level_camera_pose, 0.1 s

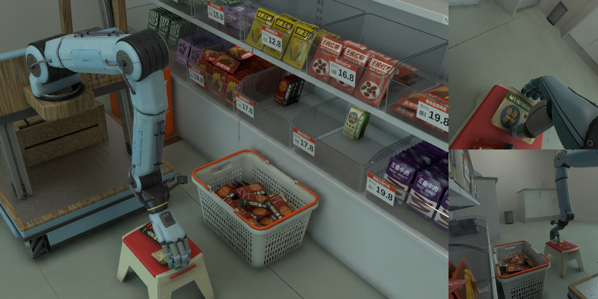R -131 1094 1147, 0 100 0, 60 0 -80, 70, tips 14 4 125, 21 89 125, 4 90 125, -12 90 122, -28 92 108. Camera 1290, 0 54 84, 100 -1 0
R467774537500600500560500420070t500500500i500500500m500500500r500500500l500500500

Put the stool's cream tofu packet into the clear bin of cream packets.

R467774537500600499560499420065t501503500i500495500m500495500r500495500l500495501
